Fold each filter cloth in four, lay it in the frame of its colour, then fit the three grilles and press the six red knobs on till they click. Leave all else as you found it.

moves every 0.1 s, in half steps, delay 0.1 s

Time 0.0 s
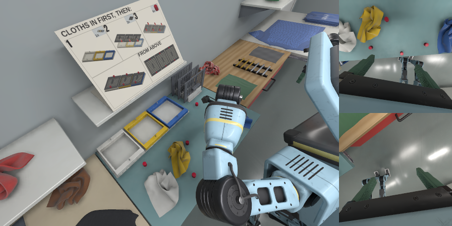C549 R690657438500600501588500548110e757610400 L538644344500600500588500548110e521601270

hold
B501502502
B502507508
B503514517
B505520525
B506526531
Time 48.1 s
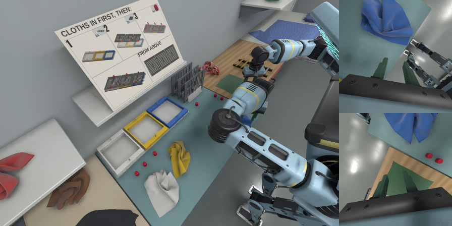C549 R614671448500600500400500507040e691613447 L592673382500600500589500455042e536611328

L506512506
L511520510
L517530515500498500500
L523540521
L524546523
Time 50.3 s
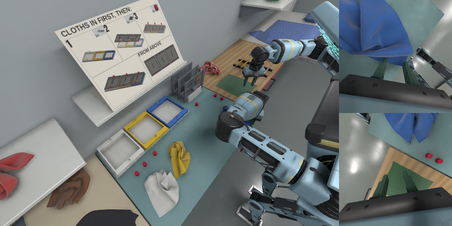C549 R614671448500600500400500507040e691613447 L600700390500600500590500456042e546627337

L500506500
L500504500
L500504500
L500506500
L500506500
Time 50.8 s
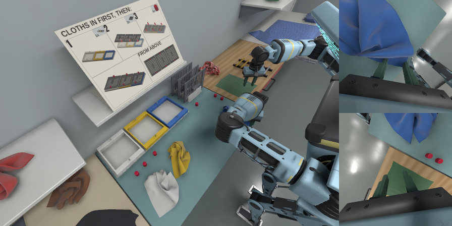C549 R614671448500600500400500507040e691613447 L600701390500600500590500456042e546628337

L500506500
hold
hold
hold
L500500500500500500493
hold
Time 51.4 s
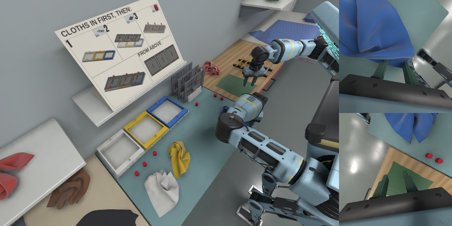C549 R614671448500600500400500507040e691613447 L600702390500600500590500456042e546628337

hold
L500502500
L500506500500500500495
L502506499
L502506499500500500495
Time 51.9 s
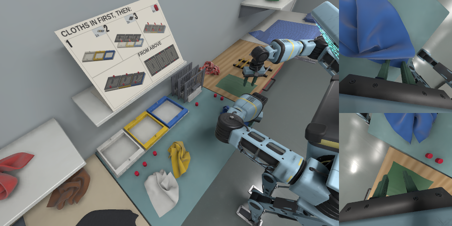C549 R614671448500600500400500507040e691613447 L600703390500600500590500456030e546629337

L500506500
L500506500
hold
L500506500500500500495
hold
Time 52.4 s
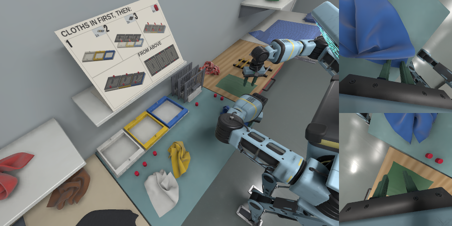C549 R614671448500600500400500507040e691613447 L601703390500600500590500456020e547629337

hold
hold
L498506501500500500495
L498504501
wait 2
L498506501499500503494
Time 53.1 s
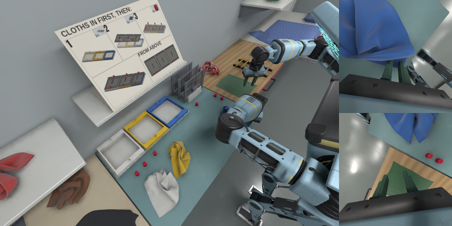C549 R614671448500600500400500507040e691613447 L601703390501600500590500456016e546629337

hold
L497506499500500500500
hold
L497504499500500500497
hold
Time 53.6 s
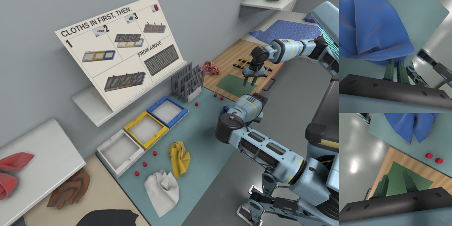C549 R614671448500600500400500507040e691613447 L601703390500600500590500456005e546629337

L498506501
hold
L499506498500500500495
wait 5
L497502499
hold
L497500499
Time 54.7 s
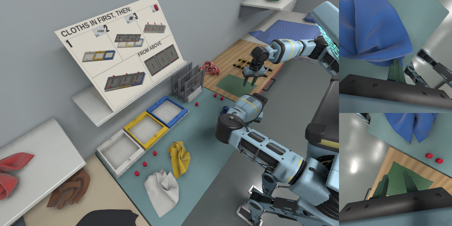C549 R614671448500600500400500507040e691613447 L601703390501600500590500456000e546629337

L497496499499500503500
L497490499
L500486500
L499488498500498500500
L499492498
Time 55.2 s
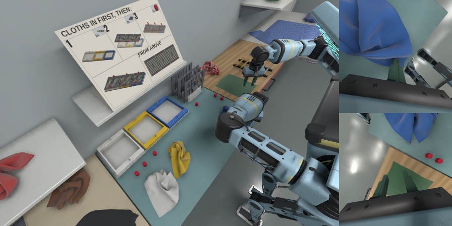C549 R614671448500600500400500507040e691613447 L600701390499600500590501456000e546628337

L498494501
hold
L500500500
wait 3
L500500500500500500540
L500500500500500500540
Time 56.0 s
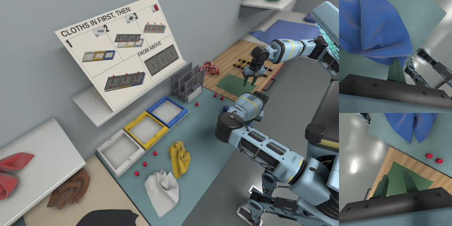C549 R614671448500600500400500507040e691613447 L600700389499600500590501457000e546627337

L500500500500500500540
L500500500500500500532
hold
hold
hold
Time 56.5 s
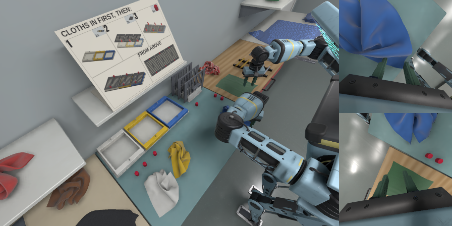C549 R614671448500600500400500507040e691613447 L600700389499600500590501457045e546627337

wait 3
L498502501
L498504501
L496506500
L496506500
L496506500
L497504499499502498500
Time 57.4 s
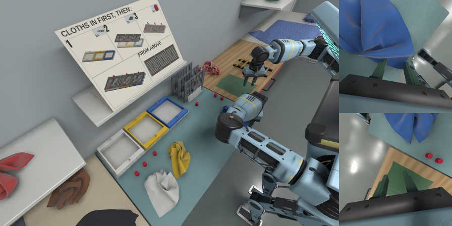C549 R614671448500600500400500507040e691613447 L599701390499600500590501457045e546628337

L498504501
L500502500500500500500
hold
hold
hold
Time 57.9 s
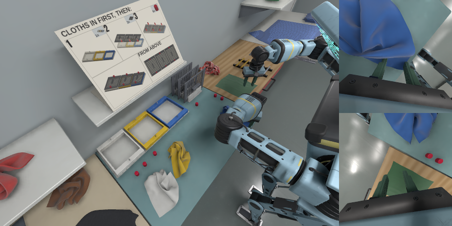C549 R614671448500600500400500507040e691613447 L599702390500600500590500456045e546629336

hold
L500504500
L500506500
L500508500
L500508500
L500506500
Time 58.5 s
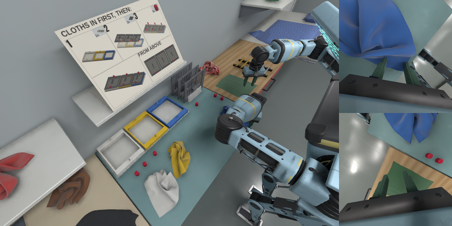C549 R614671448500600500400500507040e691613447 L599703390500600500590500456045e546629336

L500508500
hold
L500506500
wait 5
L500506500500500500495
hold
hold
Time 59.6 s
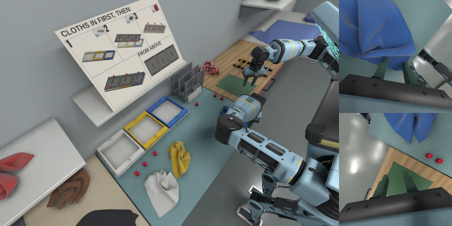C549 R614671448500600500400500507040e691613447 L599703390500600500590499456040e546630336

hold
L498506501501500502496
hold
L498506501500500500497
hold
L497506499500500500497
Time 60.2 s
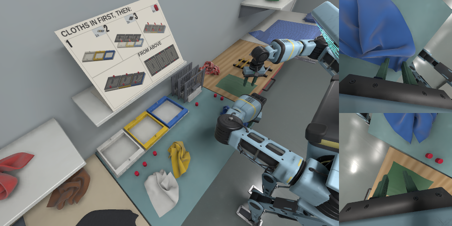C549 R614671448500600500400500507040e691613447 L599703390500600500590500456034e546630336

hold
hold
hold
L500506500499500503496
hold
hold
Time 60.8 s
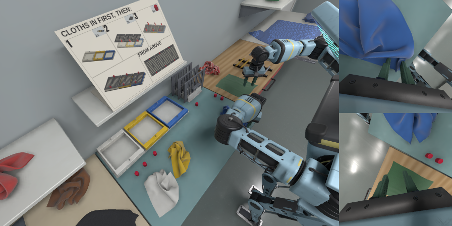C549 R614671448500600500400500507040e691613447 L599703390500600500590500456027e546630336

hold
L497506499500498500495
hold
L497506499500500500500
hold
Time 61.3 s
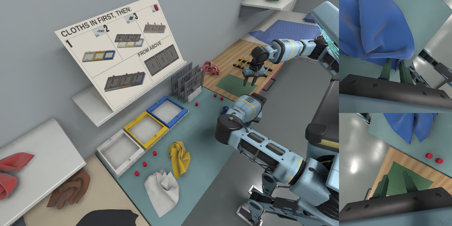C549 R614671448500600500400500507040e691613447 L599703390500600500590500456022e546630336

L498506501500500500496
hold
L499508498
hold
L497506499498500501495
hold
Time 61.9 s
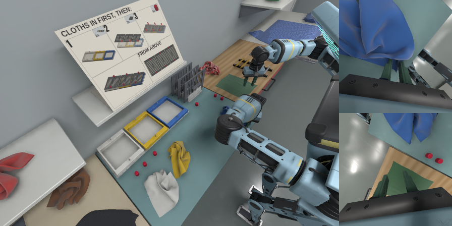C549 R614671448500600500400500507040e691613447 L599703390501600500590499456014e546630336

hold
L498506501501500502500
L498506501501500502495
hold
hold
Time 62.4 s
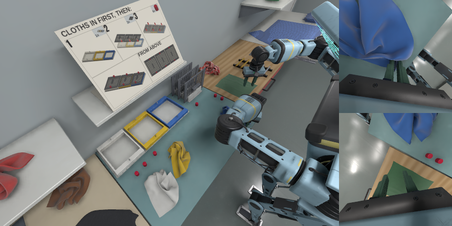C549 R614671448500600500400500507040e691613447 L599703390500600500590500456009e546630336

L497508499
L497506499500500500497
hold
L497506499500500500504
hold
L499508498498500501495
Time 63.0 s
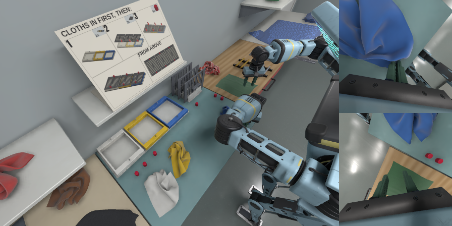C549 R614671448500600500400500507040e691613447 L599703390500600500590500456005e545630336

L500506500
hold
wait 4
R497502499500498500500 L499504498
R494504494500492500500 L496498498
R491508489500486500500 L494490494501498502500
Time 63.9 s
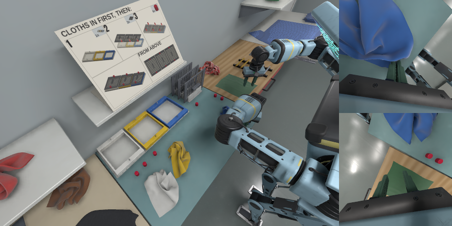C549 R613671448500600500400500506040e691613447 L599703390500600500590500456002e546630336

R485512483500478500500 L490480492
R480516479500472500503 L487474487500498500500
R474520474500466500500 L481478481500496500500
R471522469500464500500 L474486476500494500500
R470524467498464501500 L471490473500494500500
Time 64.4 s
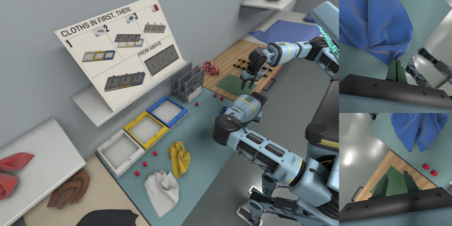C549 R608675442500600500402500481043e684615447 L595698386499600500591501458002e540626332

R470524467498464501500 L470492471500492500500
R470524467500464500500e463504497 L469494470500492500500
R469522465500464500503 L468496471499494498500
R470520467500466500500 L469496472499494498500e473488468
R472520470500470500500 L472496475500492500500
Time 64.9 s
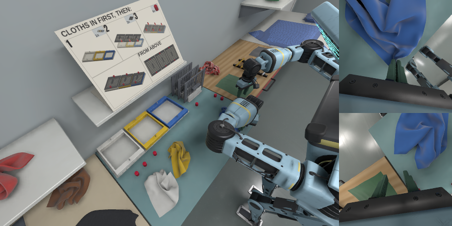C549 R600681433500600500413500451046e676617447 L587696379500600500593500463002e534625325

R479518478500476500500 L478496480
R487512482500482500500 L484498486498496501500
R492506491 L490498492
R495502496498496501500
hold
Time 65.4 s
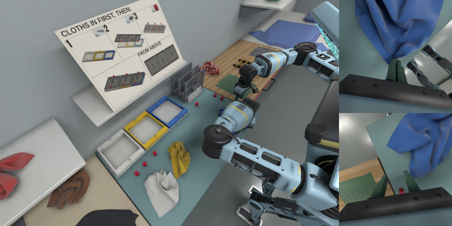C549 R595684428500600500424500435046e669619445 L582695374499600500595500468002e530623320

hold
hold
hold
R502502499500502500500
R504502495502508499500
R505504490502514499500
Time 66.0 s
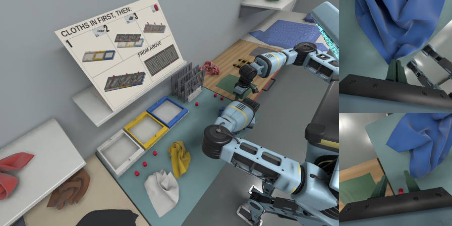C549 R595685427500600499424500435046e670619445 L582695374499600500595500468002e530623320

R507506484501520502500
R511508479501526502500
R513510475500532500500
R513510475500534500500
R513510475500534500500e503500501
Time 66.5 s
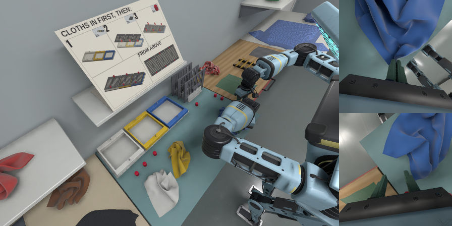C549 R598687422500600500410500455046e671621446 L582695374499600500595500468002e530623320

R513510475500534500500e503498501
R514510473500534500500
R514512473500534500500
R513512475500534500500
R512512478500532500500
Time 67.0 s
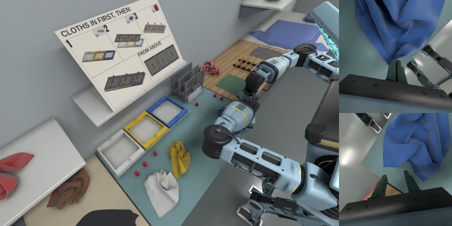C549 R601690415499600501401499486046e671622446 L582695374499600500595500468002e530623320

R510516482500524500500
R508522486499518498500
R504526491499510498500
R501526497500504500500
R500520500
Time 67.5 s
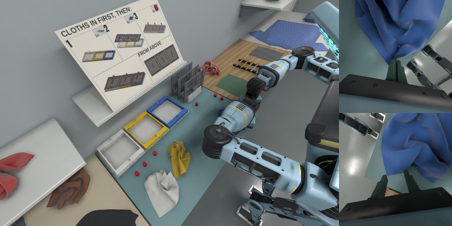C549 R603696411500600500400500505046e671626445 L582695374499600500595500468002e530623320

R500514500
R500510500
hold
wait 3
R500502500
R501504497
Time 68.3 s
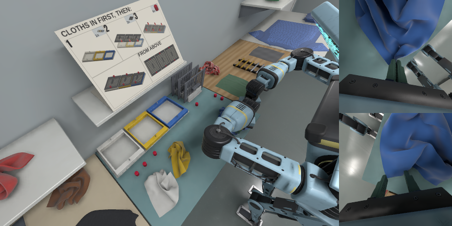C549 R603698411500600500400500505046e671627445 L582695374499600500595500468002e530623320

R501508497
R501510497
R500512496
R500512496
R501508497
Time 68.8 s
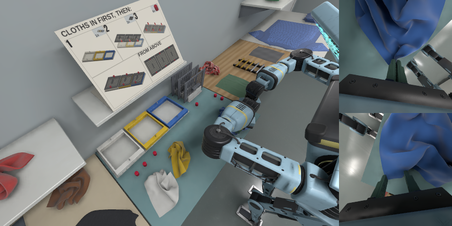C549 R603700411500600500400500504046e671628445 L582695374499600500595500468002e530623320

R502504499
R502502499
hold
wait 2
R500504500
R500506500
